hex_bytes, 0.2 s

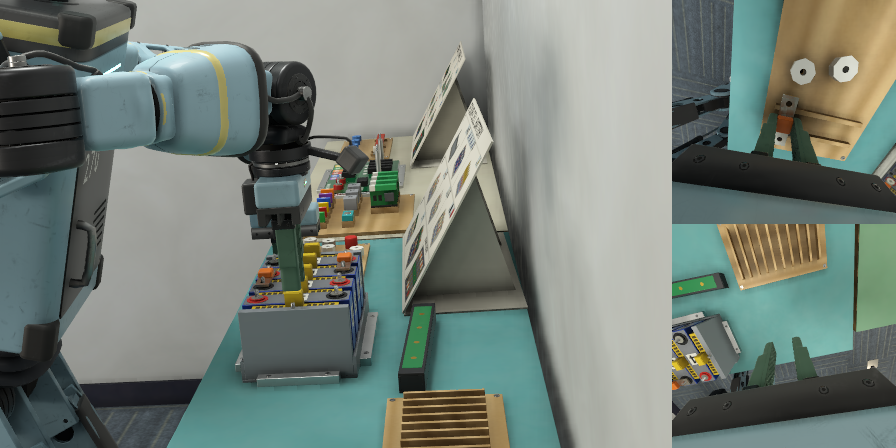R -81 364 1143, 0 100 -2, -9 -2 -100, 24. L -124 544 1709, 0 100 0, 100 0 -9, 20. Base. Camera 572, -2 26 97, 100 9 0

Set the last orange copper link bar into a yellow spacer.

800800800800800800C797D6807704800800800DCD800800800
